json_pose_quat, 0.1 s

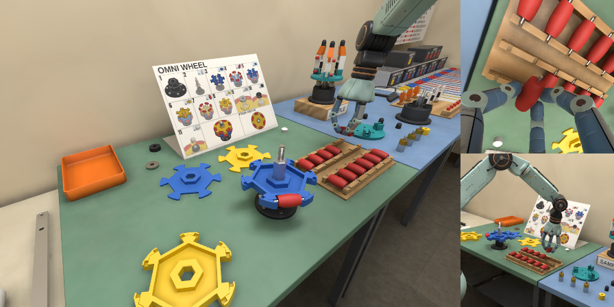R 379 -330 85, 3 17 -98, 16 97 17, 21, tips 0 -30 148, 10 6 147, -11 6 147. Base. Camera 183 350 376, 62 -60 -51, -71 -71 -2
{"arm": {"position": [0.379, -0.330, 0.085], "rotation": [0.005, 0.083, 0.993, 0.087], "gripper": 0.021, "thumb": [0.000, -0.030, 0.148], "index": [0.010, 0.006, 0.147], "middle": [-0.011, 0.006, 0.147]}, "base": [0.000, 0.000, 0.000]}

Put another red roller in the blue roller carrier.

{"arm": {"position": [0.380, -0.325, 0.145], "rotation": [0.007, 0.083, 0.993, 0.083], "gripper": 0.006, "thumb": [0.000, -0.024, 0.146], "index": [0.008, 0.003, 0.145], "middle": [-0.009, 0.003, 0.146]}}
